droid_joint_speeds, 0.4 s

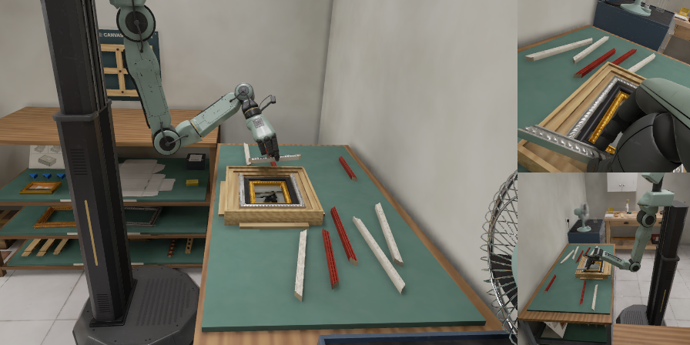R joints -13 4 120 -41 -104 87, 554 -29 122, 35 3 -94, 10 -99 0, 4, tips 21 40 148, 22 71 150, 8 54 76, -13 52 67. Torso joints 699. Base. Camera 345 -1307 614, 11 91 -40, 99 -10 4

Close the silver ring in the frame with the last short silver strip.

[0.01, -0.17, 0.01, -0.07, -0.04, 0.31, 1.00, 0.003, -0.003, 0.003, 0.000, 0.000, 0.000, 0.000, 0.000, 0.000, 0.000, 0.000, 0.000, 0.000, 0.000, 0.000, 0.000]
